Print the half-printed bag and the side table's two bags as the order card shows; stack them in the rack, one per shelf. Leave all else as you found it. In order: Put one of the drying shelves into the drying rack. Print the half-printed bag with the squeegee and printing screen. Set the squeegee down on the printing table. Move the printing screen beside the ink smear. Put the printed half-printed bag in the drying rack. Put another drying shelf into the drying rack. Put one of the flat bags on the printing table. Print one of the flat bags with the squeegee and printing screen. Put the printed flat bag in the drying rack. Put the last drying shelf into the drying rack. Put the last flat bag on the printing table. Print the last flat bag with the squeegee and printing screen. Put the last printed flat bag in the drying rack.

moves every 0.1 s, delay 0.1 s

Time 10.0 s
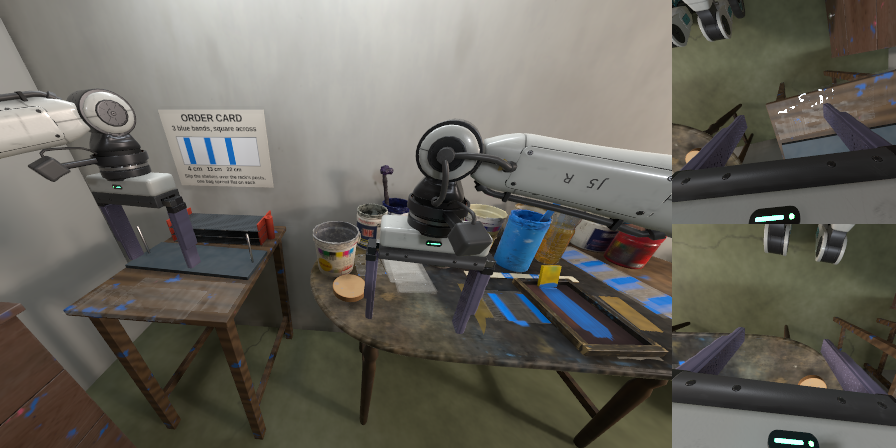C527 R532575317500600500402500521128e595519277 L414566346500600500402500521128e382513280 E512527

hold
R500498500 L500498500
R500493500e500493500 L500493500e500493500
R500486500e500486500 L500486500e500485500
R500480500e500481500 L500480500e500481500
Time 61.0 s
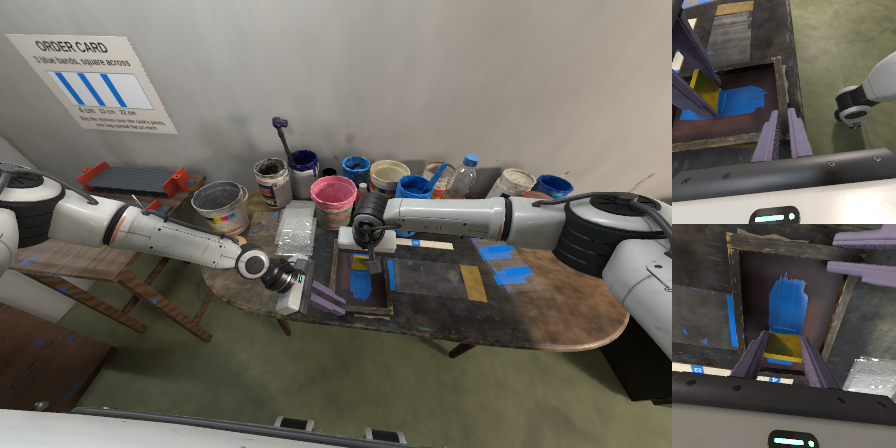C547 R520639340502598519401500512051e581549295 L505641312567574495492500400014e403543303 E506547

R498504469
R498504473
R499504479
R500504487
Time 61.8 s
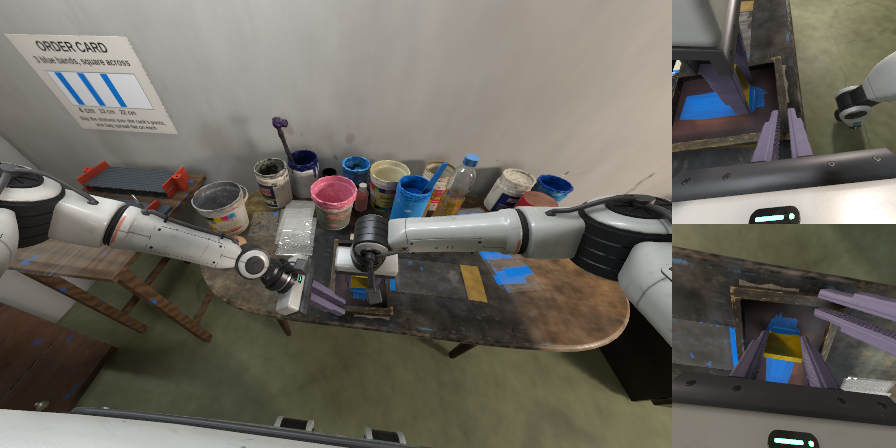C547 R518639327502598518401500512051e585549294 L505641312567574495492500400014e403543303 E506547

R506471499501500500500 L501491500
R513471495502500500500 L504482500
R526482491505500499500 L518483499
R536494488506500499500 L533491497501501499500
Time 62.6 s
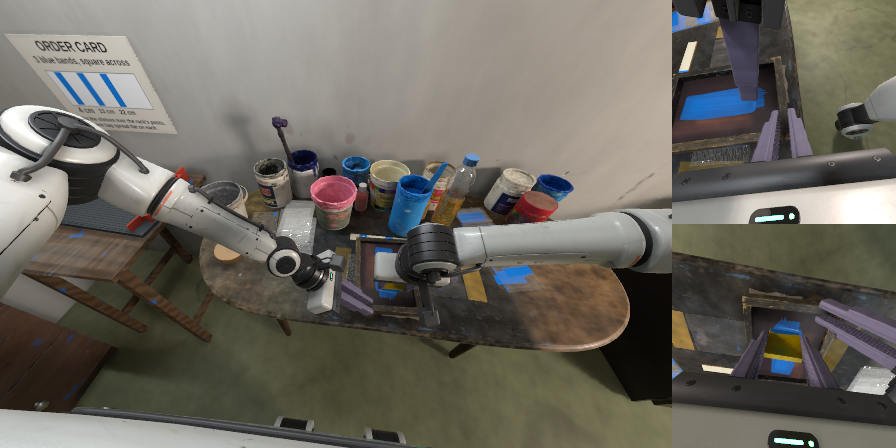C547 R538628319503595530401499512051e606541284 L524636309567574494491500400014e427532311 E506547

R503518499 L508514500
R500519499 L502513501
R500518500 L500507500
R500515500 L499502500
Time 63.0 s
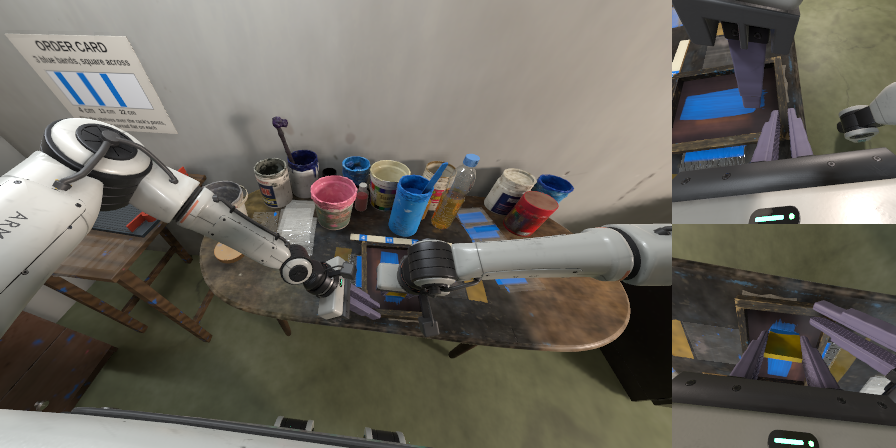C547 R539635319504595530401501513051e606545284 L527641309567574494491500400014e430536312 E506547

R500511500
R500508500
R499505500
L500501500
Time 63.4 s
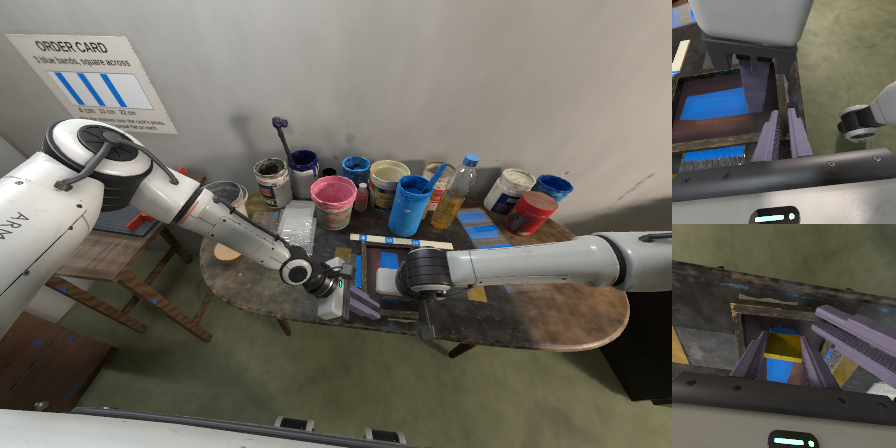C547 R539639319504595530401500512051e605547284 L527641309568574495491501400014e430536312 E506547

hold
hold
R501504510
R502504520
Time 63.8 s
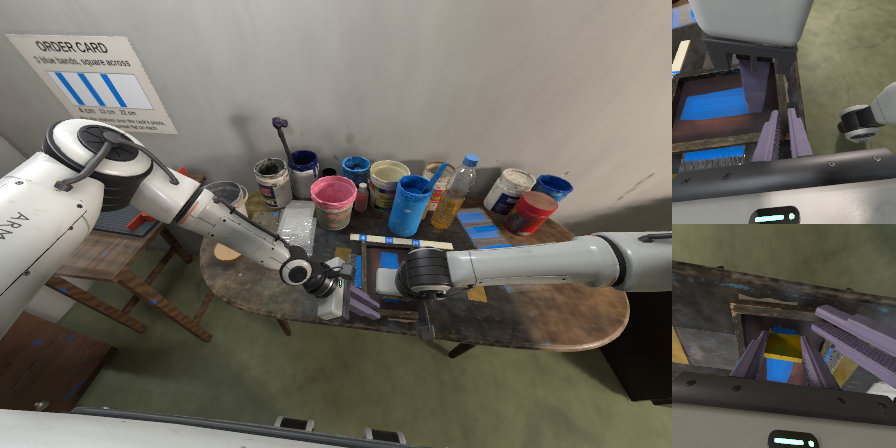C547 R539639320504595530401500512051e605548284 L527641309568573495491501400014e430536312 E506547

R503504526
R504504525
R504504525
R504503524
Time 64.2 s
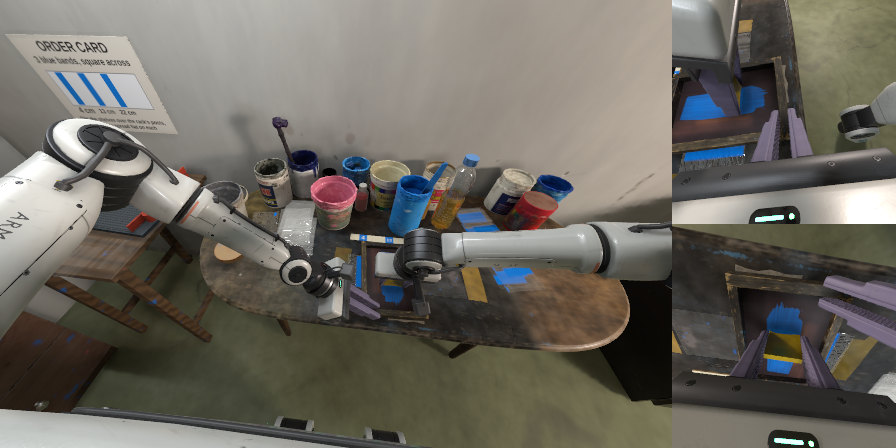C547 R541639330504595530401500512051e603547285 L527641309568573495491501400014e430536312 E506547

R504503524
R503503525
R503503525
R504503524
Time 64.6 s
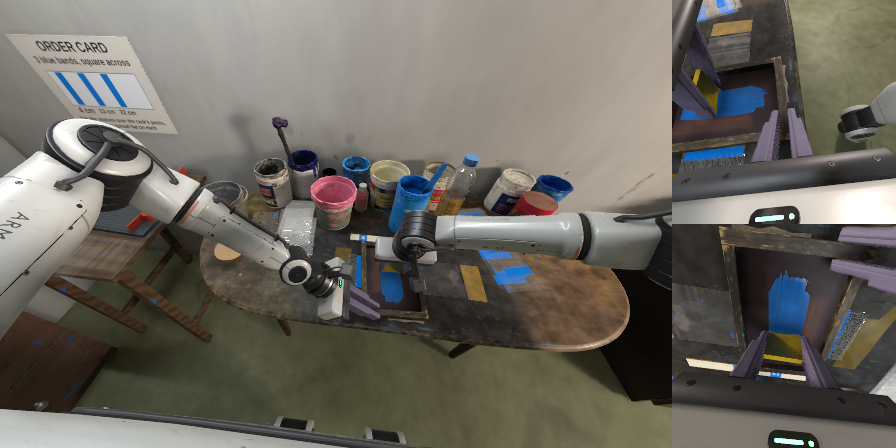C547 R542639341504595530401500513051e600547287 L527641309568573495491501400014e430536312 E506547

R504503524
R503503524
R503503521
R503503517
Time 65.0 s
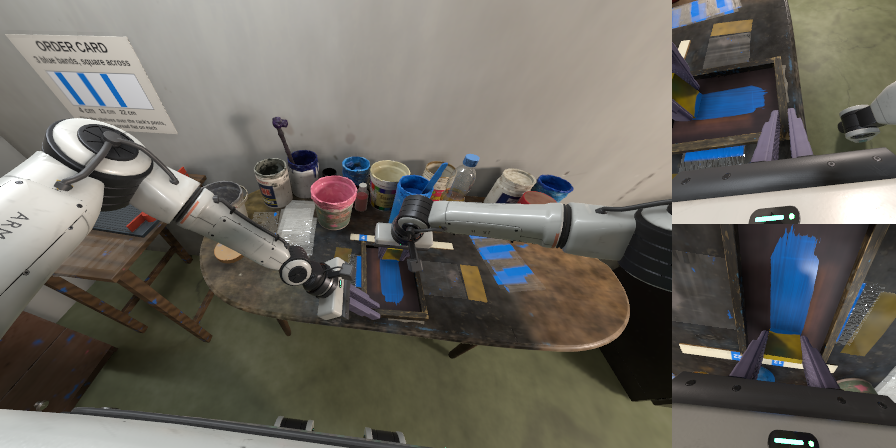C547 R544639353504595530401500513051e596547290 L527641309568573495491501400014e431536312 E506547

R501503510
hold
hold
R501492500
